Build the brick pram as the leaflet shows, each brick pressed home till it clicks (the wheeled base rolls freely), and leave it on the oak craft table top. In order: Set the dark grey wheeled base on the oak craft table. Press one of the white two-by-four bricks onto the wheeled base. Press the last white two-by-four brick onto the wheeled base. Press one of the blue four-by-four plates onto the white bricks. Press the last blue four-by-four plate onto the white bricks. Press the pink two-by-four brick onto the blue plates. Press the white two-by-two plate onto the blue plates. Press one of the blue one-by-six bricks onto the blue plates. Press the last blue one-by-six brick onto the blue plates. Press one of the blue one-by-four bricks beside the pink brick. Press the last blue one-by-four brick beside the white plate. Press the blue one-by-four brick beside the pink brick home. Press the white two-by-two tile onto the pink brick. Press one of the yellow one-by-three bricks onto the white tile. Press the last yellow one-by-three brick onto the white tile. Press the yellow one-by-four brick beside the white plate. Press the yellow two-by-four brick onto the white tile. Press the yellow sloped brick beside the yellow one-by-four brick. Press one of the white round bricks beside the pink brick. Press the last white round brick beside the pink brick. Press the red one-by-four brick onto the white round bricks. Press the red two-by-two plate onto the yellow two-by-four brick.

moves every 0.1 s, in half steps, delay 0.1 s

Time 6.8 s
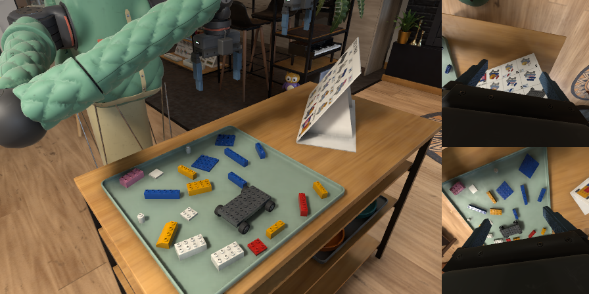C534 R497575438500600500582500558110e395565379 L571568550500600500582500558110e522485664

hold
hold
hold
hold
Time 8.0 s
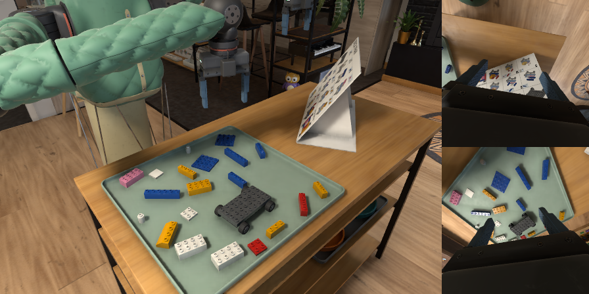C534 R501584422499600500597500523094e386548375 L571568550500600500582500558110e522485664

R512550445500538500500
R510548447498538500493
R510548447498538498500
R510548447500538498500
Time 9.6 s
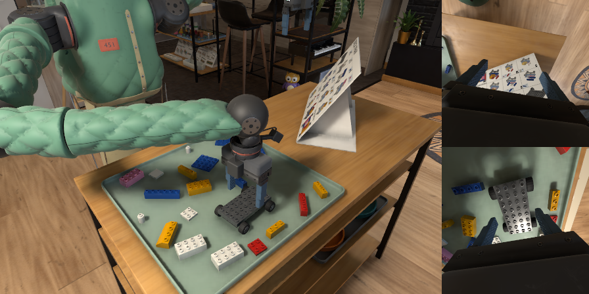C534 R511626382500600500570500429080e384569375 L571568550500600500582500558110e522486665

hold
R498498502500500498500
hold
R498508502
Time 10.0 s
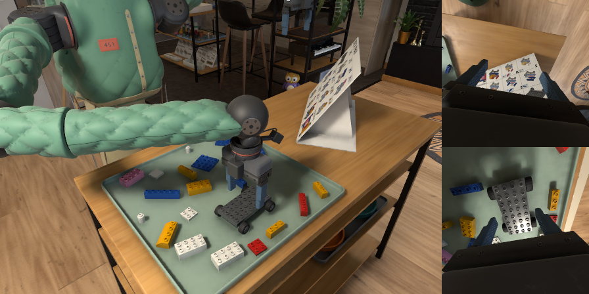C534 R511626382500600500570500429080e385569376 L571568550500600500582500558110e522486665

R498526502
R498536500
R498532500
R498518500
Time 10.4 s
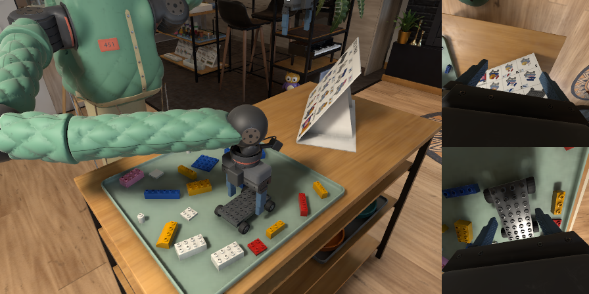C534 R511632382500600500570500429080e385571376 L571568550500600500582500558110e522486665

R498508502
hold
R498496502500500500460
R498496500500500500460
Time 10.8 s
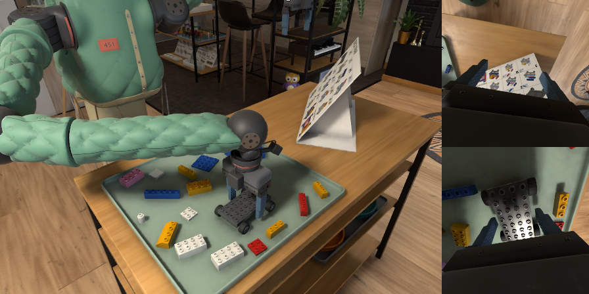C534 R512634382500600500570500429080e385573376 L571568550500600500582500558110e522486665

R498496500500500500460
R496498500500500500460
R498498500500500500490
R498498500500500500490
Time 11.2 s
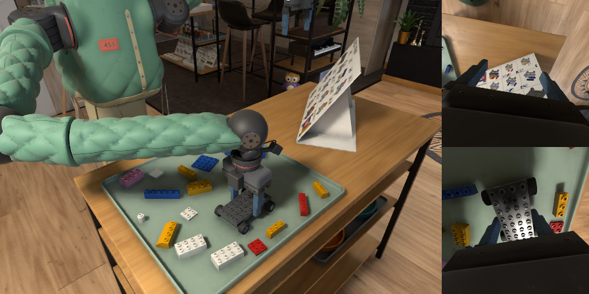C534 R511634382500600500570500429063e385573376 L571568550500600500582500558110e522486665

R498494502500500500490
R496472500
R497448506500498500500
R505442533500486498500
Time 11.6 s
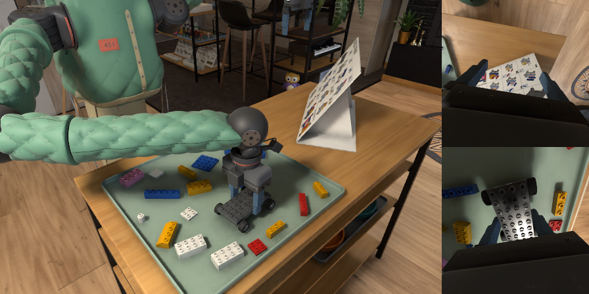C534 R511631382500600500570500429063e385572376 L571568550500600500582500558110e522486665

R509450565500472500500
R513470586500464500500
R516488594500462500500
R516498598500462500500
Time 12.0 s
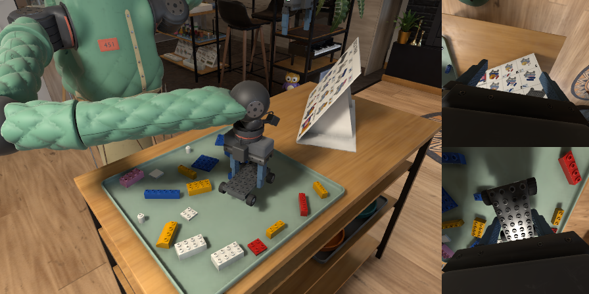C534 R514623396500600500583500445063e388567376 L571568550500600500582500558110e522486665

R516498598500462500500
R515498600502460500500
R513498602502460500500
R513500602500462500500
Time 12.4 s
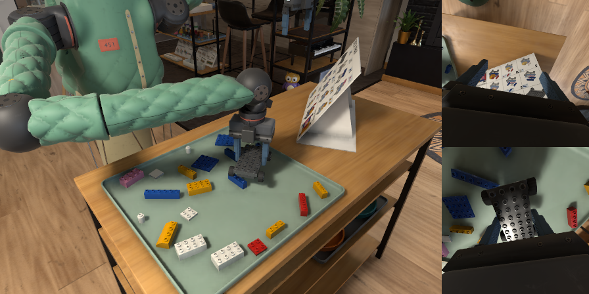C534 R518623417500600500596500471063e396568379 L571568550500600500582500558110e522486665

R515500602500462500500
R516498598500462500500
R517498602500460498500
R515498600500460498500
